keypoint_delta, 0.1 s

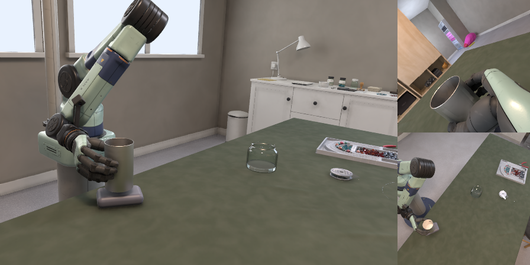R -177 287 766, 96 22 -16, -16 -3 -99, 60, tips 17 9 125, 21 84 126, 4 84 125, -13 84 122, -27 79 109. Camera 398, 2 26 97, 100 -6 0

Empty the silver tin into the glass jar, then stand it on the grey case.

R500505501499500486503501514t500527496i500485499m501492499r500497500l500500500
